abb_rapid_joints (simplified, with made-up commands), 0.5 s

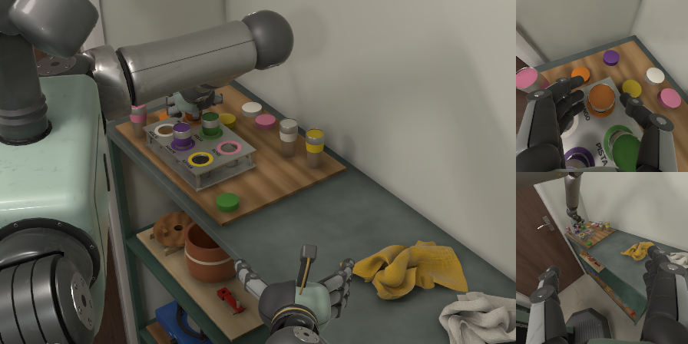R joints 14 40 0 140 -72 10 166, 386 -44 318, 15 94 -30, 97 -19 -13, 126, tips 0 -75 145, 23 74 147, 0 74 147, -23 74 147. L joints 94 17 124 102 7 -21 -17, 282 801 107, -2 76 -66, 100 0 -3, 54, tips 0 37 145, 23 -35 147, 0 -35 146, -23 -35 146. Torso joints 808. Base. Camera 247 -916 1122, 9 81 -58, 99 -12 -2
T_ROB_R: MoveAbsJ [13.9,39.6,0.4,140.5,-71.8,9.8,166.3], v10, fine, tool0;
T_ROB_R: g_MoveTo 126.1;
T_ROB_R: Set_thumb [0.0,-75.3,145.1];
T_ROB_R: Set_index [23.0,73.6,146.7];
T_ROB_R: Set_middle [0.0,73.6,146.7];
T_ROB_R: Set_ring [-23.0,73.6,146.7];
T_ROB_L: MoveAbsJ [94.1,16.9,124.4,102.4,7.4,-21.5,-17.2], v10, fine, tool0;
T_ROB_L: g_MoveTo 54.1;
T_ROB_L: Set_thumb [0.0,36.6,144.9];
T_ROB_L: Set_index [23.0,-34.8,146.7];
T_ROB_L: Set_middle [0.0,-35.2,146.5];
T_ROB_L: Set_ring [-23.0,-34.9,146.4];
Set_torso [808.2];
Set_base [0.0,0.0,0.0];

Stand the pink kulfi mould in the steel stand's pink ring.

T_ROB_R: MoveAbsJ [14.1,39.6,0.4,140.6,-71.9,9.8,166.6], v10, fine, tool0;
T_ROB_L: MoveAbsJ [98.8,25.0,112.5,109.6,26.1,-33.9,-36.7], v200, fine, tool0;
T_ROB_L: g_MoveTo 57.7;
T_ROB_L: Set_thumb [0.0,37.7,145.0];
T_ROB_L: Set_index [23.0,-36.2,146.6];
T_ROB_L: Set_middle [0.0,-37.3,146.5];
T_ROB_L: Set_ring [-23.0,-36.4,146.4];
Set_torso [806.8];
